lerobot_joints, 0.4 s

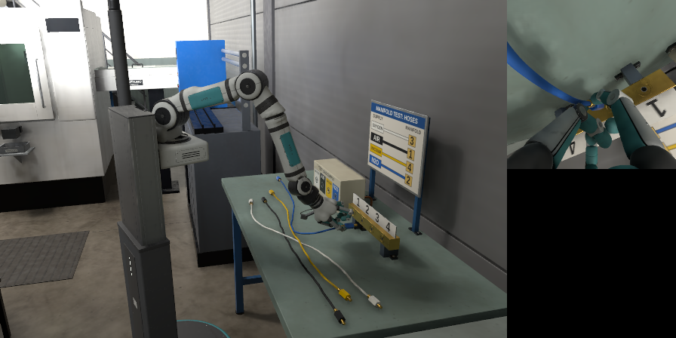R joints 51 65 95 -48 -28 22, 549 -459 61, 65 -24 -72, 67 -25 70, 39, tips 0 28 100, 10 -2 144, 16 21 108, -16 22 108, -12 -2 145. Torso joints 907. Base. Camera -529 -1546 776, 50 81 -30, 84 -53 -2
{"j1.pos": 50.9, "j2.pos": 64.9, "j3.pos": 94.8, "j4.pos": -48.4, "j5.pos": -28.2, "j6.pos": 21.7, "grip.pos": 24, "thumb_x.pos": 0.0, "thumb_y.pos": 27.9, "thumb_z.pos": 99.9, "index_x.pos": 9.8, "index_y.pos": -1.6, "index_z.pos": 144.5, "middle_x.pos": 16.2, "middle_y.pos": 21.4, "middle_z.pos": 108.4, "ring_x.pos": -15.7, "ring_y.pos": 22.1, "ring_z.pos": 108.4, "little_x.pos": -12.5, "little_y.pos": -1.8, "little_z.pos": 144.9, "t1.pos": 907.3, "forward.pos": 0.0, "left.pos": 0.0, "turn_left.pos": 0.0}

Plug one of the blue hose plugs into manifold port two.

{"j1.pos": 48.0, "j2.pos": 66.6, "j3.pos": 93.3, "j4.pos": -44.0, "j5.pos": -27.7, "j6.pos": 19.9, "grip.pos": 24, "thumb_x.pos": 0.0, "thumb_y.pos": 27.6, "thumb_z.pos": 99.7, "index_x.pos": -6.6, "index_y.pos": -0.2, "index_z.pos": 133.8, "middle_x.pos": 15.7, "middle_y.pos": 21.0, "middle_z.pos": 108.9, "ring_x.pos": -16.4, "ring_y.pos": 21.7, "ring_z.pos": 108.3, "little_x.pos": 2.1, "little_y.pos": -0.4, "little_z.pos": 136.2, "t1.pos": 907.4, "forward.pos": 0.1, "left.pos": 0.1, "turn_left.pos": 0.0}
